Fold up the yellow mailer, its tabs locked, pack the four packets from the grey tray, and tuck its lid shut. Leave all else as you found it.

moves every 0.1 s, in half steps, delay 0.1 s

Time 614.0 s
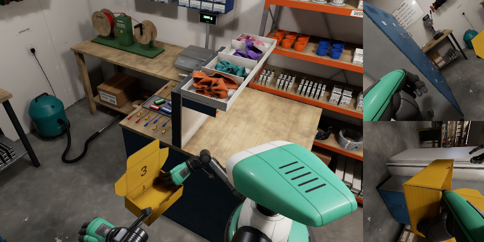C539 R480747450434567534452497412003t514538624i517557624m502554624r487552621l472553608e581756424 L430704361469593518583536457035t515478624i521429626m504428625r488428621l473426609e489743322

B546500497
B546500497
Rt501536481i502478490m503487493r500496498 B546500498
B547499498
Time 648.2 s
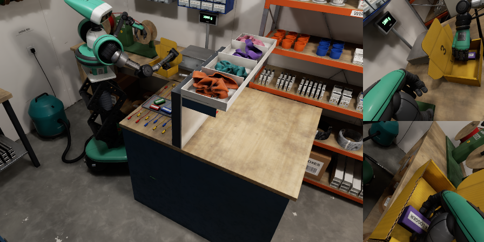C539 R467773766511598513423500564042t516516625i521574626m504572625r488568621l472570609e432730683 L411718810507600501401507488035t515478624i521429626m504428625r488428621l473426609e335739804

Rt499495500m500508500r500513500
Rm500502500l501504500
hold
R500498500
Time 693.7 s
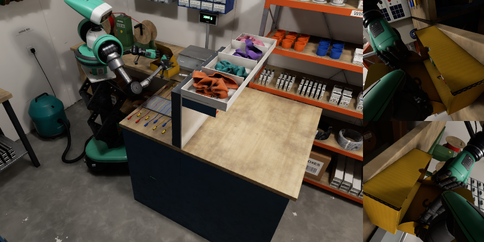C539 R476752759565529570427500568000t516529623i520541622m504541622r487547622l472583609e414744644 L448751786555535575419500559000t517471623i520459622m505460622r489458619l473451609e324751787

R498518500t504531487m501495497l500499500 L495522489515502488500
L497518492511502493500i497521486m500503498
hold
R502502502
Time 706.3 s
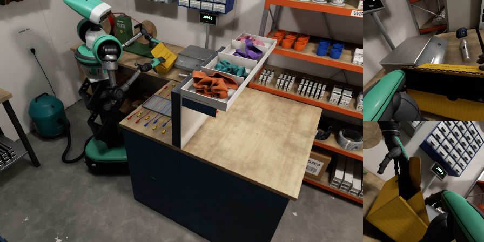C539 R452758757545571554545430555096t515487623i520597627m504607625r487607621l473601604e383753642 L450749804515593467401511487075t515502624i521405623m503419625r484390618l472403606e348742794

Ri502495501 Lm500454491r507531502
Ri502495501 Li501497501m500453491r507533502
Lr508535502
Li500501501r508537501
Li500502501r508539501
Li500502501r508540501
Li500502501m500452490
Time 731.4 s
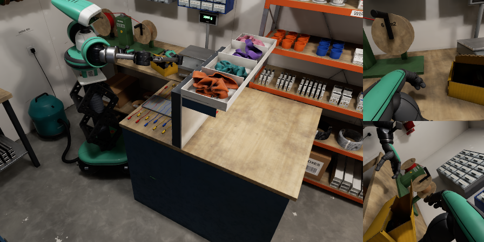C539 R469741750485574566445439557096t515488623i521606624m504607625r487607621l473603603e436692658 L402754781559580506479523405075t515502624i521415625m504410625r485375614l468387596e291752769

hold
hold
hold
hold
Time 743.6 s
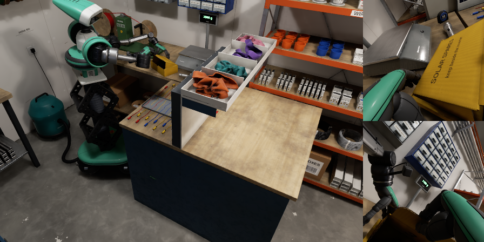C539 R439739773565558549546419536000t515536625i521550625m504553625r487551622l472551610e434702668 L454764805497597474401500511096t515512623i521394624m504394626r487394622l472398603e355721790

L500498498i500501500
Rt502522491i500493496m500498499 Li500503501
Rt502521491i500493496 Li499504501
Ri499493496l501499500 Li499506502
Li500507502
Li500507502
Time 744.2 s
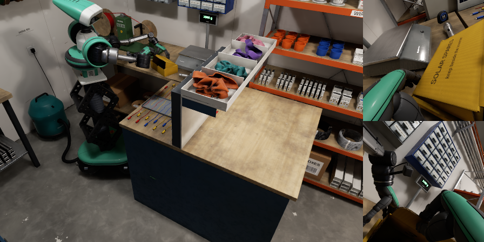C539 R439739773564558549546419536000t515537624i520550625m504551624r488550622l472551610e434702668 L454763804497597474401500511096t515512623i520398625m504394626r487394622l472397603e355721790

Li500507502
R500500500502502498500 Li500507502
R500502500505502494500 Li501507502
R500504500509500489500
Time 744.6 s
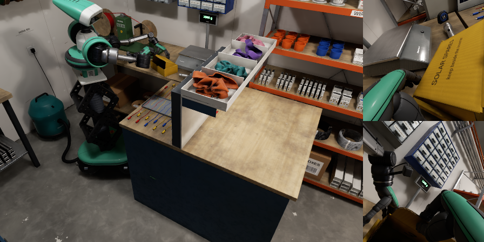C539 R439739773566557550545418535000t515537624i520549625m504551624r488551622l472551610e433703669 L454763804498597474401500511096t515512623i520400626m504394626r487394622l472397603e355721790

R500506500514500481500
R498508500518500478500
R500508500521500474500
R502506500521500474500e487518523 Li501506501
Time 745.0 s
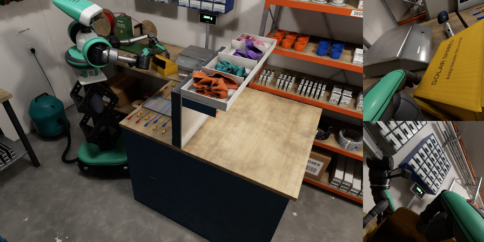C539 R438739772573540555531408525000t515537624i520549625m504551624r488551622l472551610e432707671 L454763804498597474401500511096t515512623i520400626m504394626r487394622l472397603e355721790

R504502502521500474500t503521492i500494497m500499500l502498499
R506498505519500476500
R506498505516500482500 L498502500
R504498504511500489500 Li501506501
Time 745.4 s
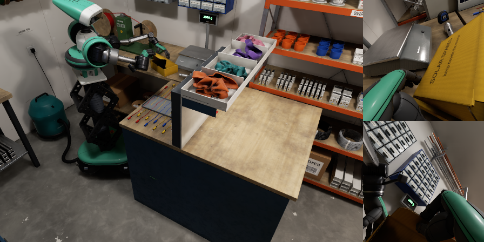C539 R439738773578522559517402514000t515537624i520549625m504551624r488551622l472552610e430709674 L454763804498597474401500511096t515512623i520401626m504394626r487394622l472397603e355720790

R504500502505500494500 Li501506502
Li501507502
Li501507501
Li501507501
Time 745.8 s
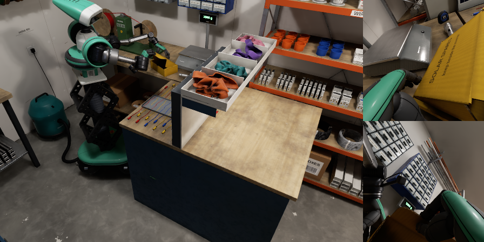C539 R439738773578518560514402511000t515537624i520550625m504551624r488551622l472552610e429710675 L454763804498597474401501511096t515512623i521402626m504394626r487394622l472397603e355720790

Li501505501
Li501505501
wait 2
Li501506501
hold
Li501507502
hold
Ri500495497m500499499
Li501507501
Li501506501
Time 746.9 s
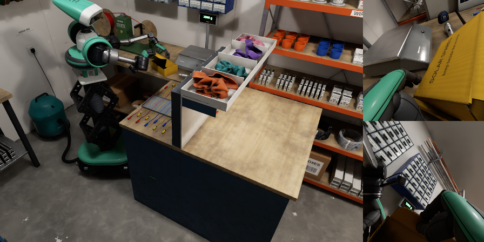C539 R439738773578518560514402511000t515537624i520550625m504551624r488551622l472552610e429710675 L454763805498597474401500511096t515512623i521402626m504394626r487394622l472397603e355720790

hold
Li501505501
hold
hold
Li502505501
hold
hold
Li501505501
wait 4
Li501506501
hold
hold
Li501507502
hold
R504500502502500498500
R506498503504500496500 Li501507501
R508496505505500494500i500496498r500497498l501497499 Li501506501
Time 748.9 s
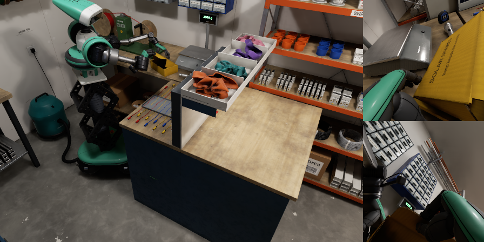C539 R439738773578517560513401511000t515537624i520550625m504551624r488551622l472552610e429710675 L455763805498597474401501511096t515512623i521402626m504394626r487394622l472397603e355720790

R513494507507498493500
R517494512509498489500 Li501505501
R521498514509498489500
R523502515509500491500
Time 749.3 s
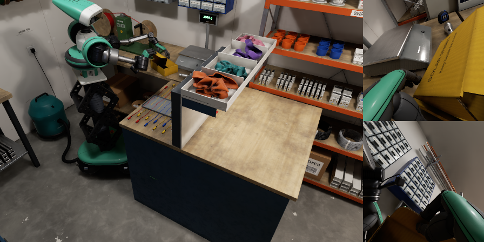C539 R441736775578509562507400506000t515537624i521550625m504551624r487551622l472552610e428711677 L454763805498597474401500511096t515512623i520401626m504394626r487394622l472397603e355720790

R523508515509500491500
R519510514507500493500
R515512512505500494500
R511508509t503519493i500494497 Li502508502
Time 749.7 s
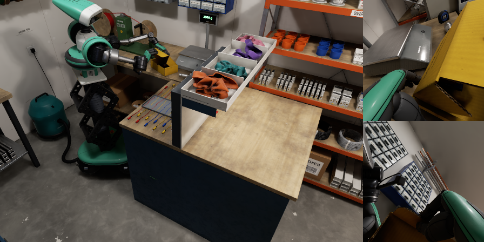C539 R444736777579501562500400501000t515538624i521551626m504552624r487551622l473550609e426713680 L454763805498597474401500510096t515512623i520400626m504394626r487394622l472397603e355720790

hold
Li502508502
R504506502
Li503508502
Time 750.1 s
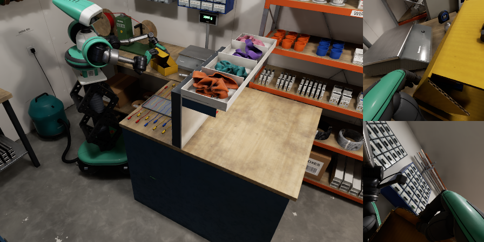C539 R445737777579499562499400500000t516538624i522551626m504552624r487551622l473550609e426713680 L454763805498597474401500510096t515512623i520401626m504394626r487394622l472397603e355720790

R506504505500500500500
hold
R504504502
Li502507501
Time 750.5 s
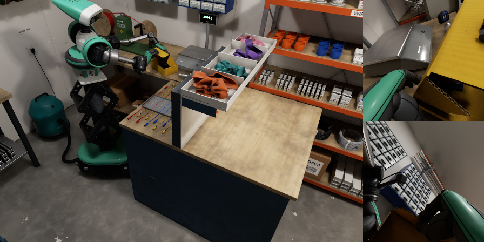C539 R445737778578499562498400500000t516538624i522551626m504552624r487551621l473549609e425714681 L454763805498597474401500511096t515512623i521401626m504394626r487394622l472397603e355720790

Li502506501
hold
Li502505501
hold
Rt503520492i499494497m500497499l499500500
hold
Li501506501
hold
Li501507502
Li501508502
Li501507502
hold
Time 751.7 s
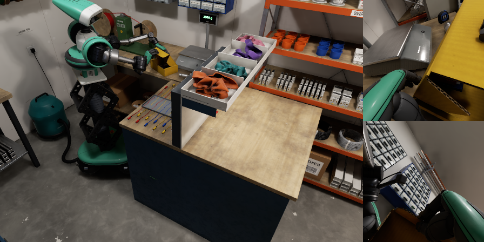C539 R445737778578499562498400500000t516538624i521551626m504552624r487551621l472549609e425714681 L454763805498597474401500511096t515512623i521401626m504394626r487394622l472397603e355720790

hold
Li502506501
Li502505501
hold
Li502504501
hold
Li501504501
Li501503501
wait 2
Li501504500
Li501503500
hold
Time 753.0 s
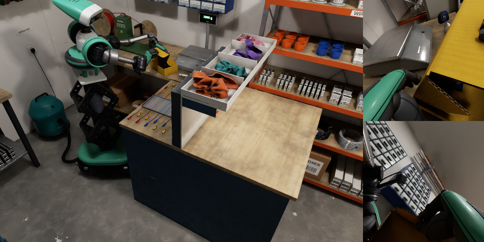C539 R445737778578499562498400500000t516538624i521551626m504552624r487551621l472549609e425714681 L454763805498597474401500511096t515512623i521401626m504394626r487394622l472397603e355720790

Li501503501
hold
Li501505502
Li501505501
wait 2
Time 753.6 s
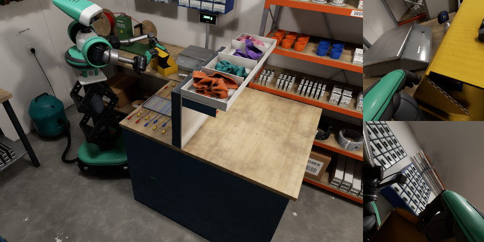C539 R445737778578499562498400500000t516538624i521551626m504552624r487551621l472549609e425714681 L454763805498597474401500511096t515512623i521401626m504394626r487394622l472397603e355720790

hold
Li501505501
Li501506502
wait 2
Li501506501
hold
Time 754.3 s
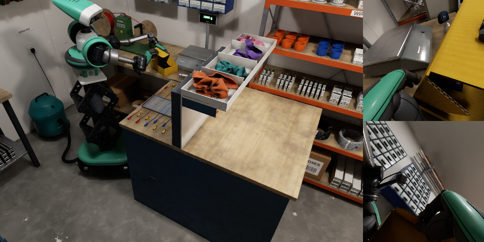C539 R445737778578499562498400500000t516538624i521551626m504552624r487551621l472549609e425714681 L454763804498597474401500511096t515512623i521401626m504394626r487394622l472397603e355720790

Li501505501
hold
Rt501513496i499497499r500498499
Rt500503499i500499500m500499500r500499500
Rt500499500i500501500m500501500r500501500l500501500
Rt500499500m500502500r500502500l500502500
Rt500498500i500502501m500502500r500502500l500503500
Rt500498500i500504501m500503500r500503500l500503500
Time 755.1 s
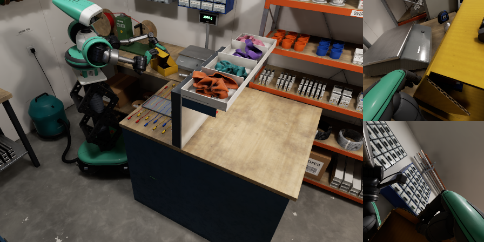C539 R445737778578499562499400500002t515536625i521552626m504553624r487553622l472551609e425714681 L454763804498597474401500511096t515512623i521401626m504394626r487394622l472397603e355720790

Rt500494499i500511500m500507500r500509500l500508500
Rt500489500i500518498m500514501r500516501l500515500 Li501504501
Rt500485500i500523495m500518501r501514500l500520500
Rt500483500i500519498m500517501r501513500l500519500
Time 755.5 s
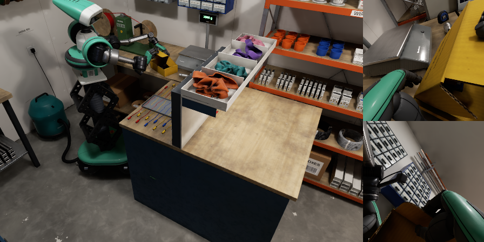C539 R446737778579499562499400500023t515527624i521566625m504565625r487566622l472564609e425714681 L454763804497597474401500511096t515512623i521404627m504394626r487394622l472397603e355721790

Rt500483500i500514501m500517500r500515499l500519500 Li500501500
Rt500482500i500513502m500517500r500514500l501515500 Li500500499
Rt500482500i500514501m500517500r500517500l501513498 Li500499500
Rt500483499i500514500m500517500r500520500l501511496 Li499500500
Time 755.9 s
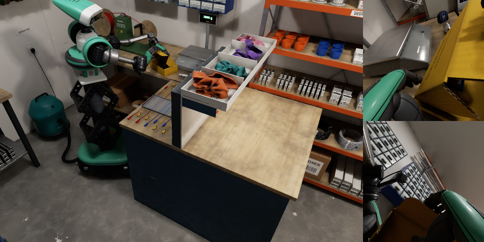C539 R446737778578499562499400500062t515508625i521585625m503585625r488581622l472586610e425714681 L454763804497597474401500511096t515512623i522404626m504394626r487394622l472397603e355721790

Rt500486498i500515499m501516500r500517500l500513494 Li500497500
Rr500510499l499511495 Li500493498
Ri500505499r500507499l498509496 Li500492498
Rm500501500
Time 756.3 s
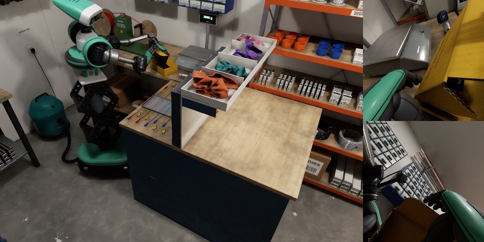C539 R446737778578499562499400500096t515489623i521605625m504605625r488603622l473601604e425714681 L454763804497597474401500511096t515512623i521399626m504394626r487394622l472397603e355721790

Rt500499500
hold
hold
hold
hold
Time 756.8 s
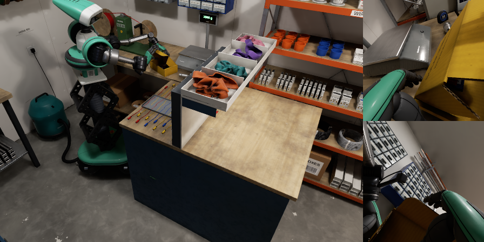C539 R446737778578499562499400500096t515488623i521606624m504606625r487607621l472603603e425714681 L454763804497597474401500511096t515512623i521395624m504394626r487394622l472397603e355721790

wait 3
R498500500
R496500498498500502500
R493498493497500506500
R489496489495498508500
R485494486493498509500
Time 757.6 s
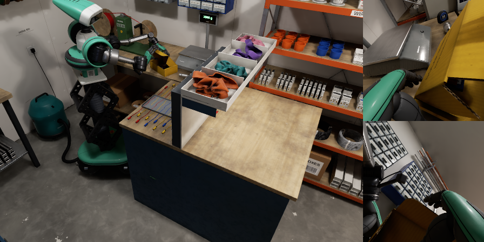C539 R444737777578503562503400502096t515488623i521606624m504606625r487607621l472603603e427713679 L454763804497597474401500511096t515512623i521395624m504394626r487394622l472397603e355721790

R484494484491498509500l500501499
R482496484491500509500
R478498482493500509500
R476498479493500511500
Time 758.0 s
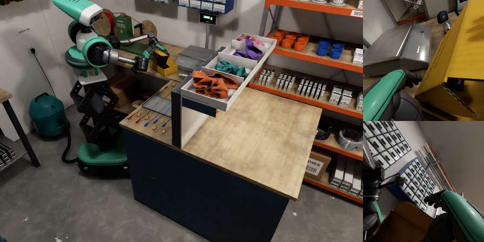C539 R440737773577513562510401508096t515488623i521606624m504606625r487607621l473601604e429711674 L454763804497597474401500511096t515512623i521395624m504394626r487394622l472397603e355721790

R474498477491500511500
R474498479491500511500
R476498479489500513500
R479498486486500517500e510486485
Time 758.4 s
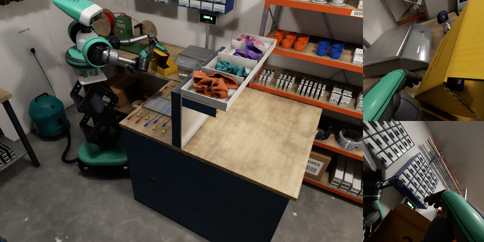C539 R435737769576523561518403514096t515488623i521606624m504606625r487607621l473601604e430710670 L454763804497597474401500511096t515512623i521395624m504394626r487394622l472397603e355721790

R488498495484500520500
R496496502479500526500
R501496506477500530500
R503496508475500529500
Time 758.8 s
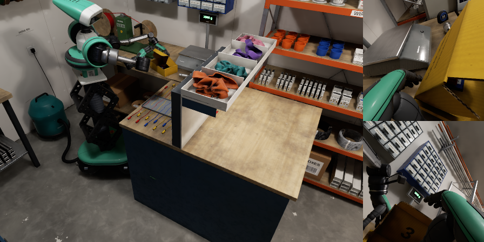C539 R433738768569547556536412529096t515488623i521606624m504606625r487607621l473601604e433707666 L454763804497597474401500511096t515512623i521395624m504394626r487394622l472397603e355721790

R507498511475500529500e509474495
R512498515475500529500e508472499
R522498520475500527500e508472501
R529500525477500528500e506476505
